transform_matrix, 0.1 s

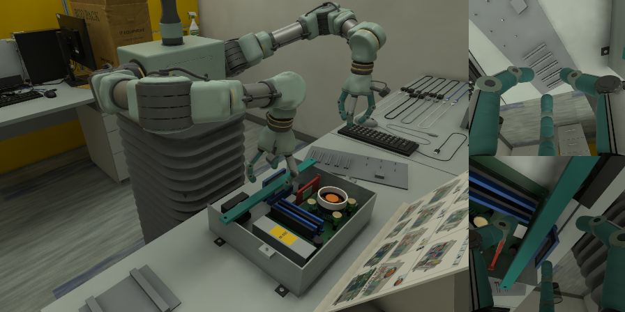R 417 3 128, -10 0 -99, -99 0 10, 84, tips 0 -50 146, 43 25 146, -44 25 146. L 449 357 185, 0 -1 -100, 27 -96 1, 39, tips 0 28 147, 24 -14 147, -24 -14 146. Base. Camera 833 -525 587, -62 59 -51, 70 72 -2
right matrix: 0.003 -0.995 -0.104 0.417 -1.000 -0.003 -0.003 0.003 0.002 0.104 -0.995 0.128; gripper: 0.084; thumb: 0.000 -0.050 0.146; index: 0.043 0.025 0.146; middle: -0.044 0.025 0.146
left matrix: 0.964 0.266 0.002 0.449 0.266 -0.964 -0.007 0.357 0.000 0.007 -1.000 0.185; gripper: 0.039; thumb: 0.000 0.028 0.147; index: 0.024 -0.014 0.147; middle: -0.024 -0.014 0.146
base: 0.000 0.000 0.000

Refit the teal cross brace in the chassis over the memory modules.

right matrix: 0.005 -0.994 -0.106 0.417 -1.000 -0.004 -0.003 0.002 0.003 0.106 -0.994 0.124; gripper: 0.083; thumb: 0.000 -0.048 0.146; index: 0.041 0.024 0.146; middle: -0.042 0.024 0.146
left matrix: 0.964 0.265 0.002 0.448 0.265 -0.964 -0.006 0.357 0.001 0.007 -1.000 0.185; gripper: 0.040
